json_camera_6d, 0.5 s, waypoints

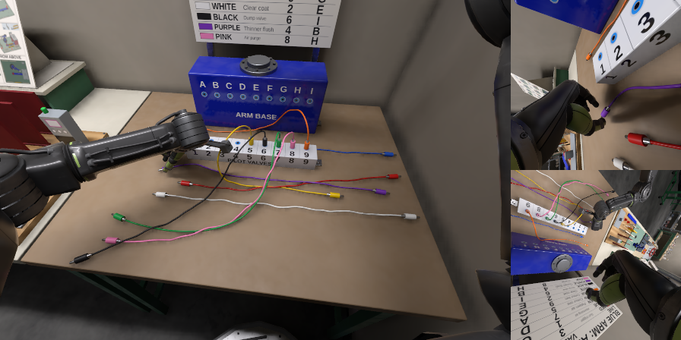R 74 -393 383, -10 -21 97, -68 73 9, 15, tips 15 26 124, 15 68 125, 6 44 74, -10 40 66, -21 39 60. L -250 -21 648, -52 67 53, 27 72 -64, 14, tips 15 -26 125, 15 -68 126, 7 -43 74, -10 -40 66, -22 -39 59. Base. Head -8 49. Camera 504, 0 -66 -75
{"right": {"position": [0.074, -0.393, 0.383], "rotation": [0.724, 0.657, 0.210, -0.683, 0.725, 0.086], "gripper": 0.015, "thumb": [0.015, 0.026, 0.124], "index": [0.015, 0.068, 0.125], "middle": [0.006, 0.044, 0.074], "ring": [-0.010, 0.040, 0.066], "little": [-0.021, 0.039, 0.060]}, "left": {"position": [-0.250, -0.021, 0.648], "rotation": [0.808, 0.186, 0.559, 0.274, 0.721, -0.636], "gripper": 0.014, "thumb": [0.015, -0.026, 0.125], "index": [0.015, -0.068, 0.126], "middle": [0.007, -0.043, 0.074], "ring": [-0.010, -0.040, 0.066], "little": [-0.022, -0.039, 0.059]}, "base": [0.000, 0.000, 0.000], "head": [-0.140, 0.847]}

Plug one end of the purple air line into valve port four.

{"right": {"position": [0.074, -0.393, 0.384], "rotation": [0.724, 0.657, 0.211, -0.683, 0.725, 0.086], "gripper": 0.014, "thumb": [0.016, 0.026, 0.124], "index": [0.015, 0.067, 0.125], "middle": [0.006, 0.044, 0.074], "ring": [-0.010, 0.041, 0.066], "little": [-0.021, 0.039, 0.060]}, "left": {"position": [-0.249, -0.009, 0.664], "rotation": [0.670, 0.302, 0.678, 0.302, 0.723, -0.621], "gripper": 0.014, "thumb": [0.015, -0.026, 0.125], "index": [0.015, -0.067, 0.125], "middle": [0.007, -0.043, 0.073], "ring": [-0.010, -0.040, 0.066], "little": [-0.021, -0.039, 0.059]}, "base": [0.000, 0.000, 0.000], "head": [-0.140, 0.847]}
